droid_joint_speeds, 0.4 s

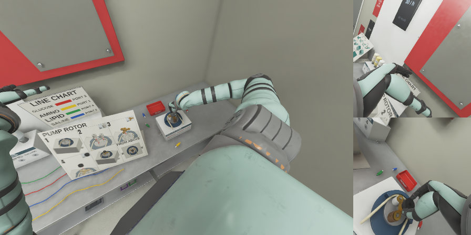R joints 18 77 -47 115 44 -59 86, 401 -378 156, 0 0 -100, 99 -17 0, 12, tips 13 22 104, 13 57 105, 5 36 58. L joints 43 14 -20 125 32 -104 147, 506 45 523, 62 -75 -21, -76 -65 8, 81, tips 13 10 103, 18 -89 104, 3 -89 105. Torso joints 447. Base. Head -45 52. Camera 45 -56 723, 44 -44 -79, -71 -71 0

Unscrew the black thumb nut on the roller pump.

[0.75, 0.32, -0.98, -0.38, 1.41, 1.44, -2.92, 1.00, 0.000, 0.000, 0.000, 0.000, 0.000, 0.000, 0.000, 0.000, -0.006, 0.00, 0.00, 0.00, 0.01, 0.00, 0.00, 0.00, 0.00, 0.000, 0.000, 0.000, 0.000, 0.000, 0.000, 0.000, 0.000, 0.000, 0.000, 0.000, 0.000, 0.000, 0.00, 0.00]
